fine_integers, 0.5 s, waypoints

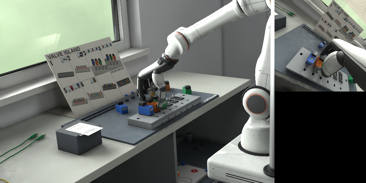R 505 48 73, 1 2 -100, 100 0 1, 29, tips 20 33 176, 20 103 177, 9 64 89, -14 61 79, -31 59 72. Base. Camera -564 1422 656, 61 -74 -29, -78 -62 -8
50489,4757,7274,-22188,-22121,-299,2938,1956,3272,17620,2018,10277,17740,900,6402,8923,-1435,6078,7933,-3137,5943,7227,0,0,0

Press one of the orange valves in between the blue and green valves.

50401,4752,7067,-22147,-22068,-214,1432,2465,7239,16423,2637,6420,16572,901,6341,8956,-1482,6048,7924,-3082,5938,7243,5,-11,-1
